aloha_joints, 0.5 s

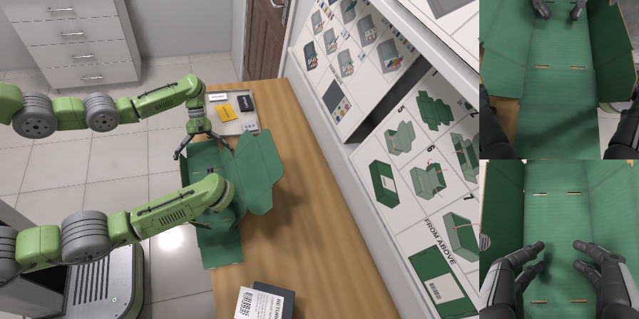R joints -10 26 38 36 64 -116 51, 618 7 26, 0 43 -90, 100 2 1, 43, tips 18 -30 146, 18 29 146, -18 31 147, -18 -30 146. L joints 16 28 30 37 84 -128 37, 612 193 14, 2 -62 -78, -100 -3 -1, 126, tips 18 100 127, 18 -102 128, -18 -102 129, -18 103 128. Torso joints 602. Base. Camera 585 -443 862, 15 57 -81, 98 -20 4
[0.280, 0.492, 0.520, 0.640, 1.467, -2.234, 0.648, 1.00, 0.018, 0.100, 0.127, 0.018, -0.102, 0.128, -0.018, -0.102, 0.129, -0.018, 0.103, 0.128, -0.175, 0.453, 0.667, 0.621, 1.121, -2.029, 0.891, 0.34, 0.018, -0.030, 0.146, 0.018, 0.029, 0.146, -0.018, 0.031, 0.147, -0.018, -0.030, 0.146, 0.602, 0.000, 0.000, 0.000]

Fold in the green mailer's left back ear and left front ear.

[0.301, 0.542, 0.455, 0.559, 1.604, -2.200, 0.580, 1.00, 0.018, 0.102, 0.126, 0.018, -0.102, 0.128, -0.018, -0.103, 0.128, -0.018, 0.103, 0.129, -0.172, 0.458, 0.634, 0.617, 1.112, -2.001, 0.855, 0.35, 0.018, -0.030, 0.146, 0.018, 0.030, 0.146, -0.018, 0.037, 0.149, -0.018, -0.030, 0.148, 0.601, 0.000, 0.000, 0.000]
